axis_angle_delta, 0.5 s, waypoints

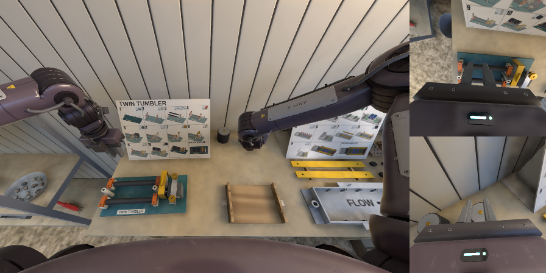R 582 -240 136, 73 -38 -57, -46 -89 0, 24. L 420 342 177, 0 0 -100, 5 -100 0, 20. Base. Head 0 50. Camera 132 5 627, 64 0 -77, 0 -100 0

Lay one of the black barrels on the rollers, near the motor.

right position: 0.1 -0.3 -0.2; rotation: 0.81 0.47 -0.34 0.2
left position: 0.1 -0.3 0.0; rotation: 0.20 0.98 0.09 0.6
head: 0.1 0.0
